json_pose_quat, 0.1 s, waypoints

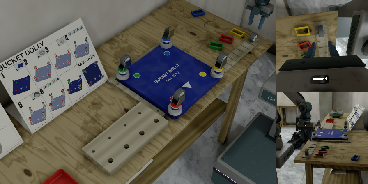R -46 -317 123, 1 1 -100, 2 100 1, 40. Base. Camera 1440 255 1200, -52 -46 -72, -67 74 1
{"arm": {"position": [-0.046, -0.317, 0.123], "rotation": [0.003, 0.009, 1.000, 0.003], "gripper": 0.040}, "base": [0.000, 0.000, 0.000]}

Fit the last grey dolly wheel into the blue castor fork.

{"arm": {"position": [-0.069, -0.318, 0.083], "rotation": [0.003, 0.005, 1.000, 0.004]}, "base": [-0.001, 0.000, 0.000]}
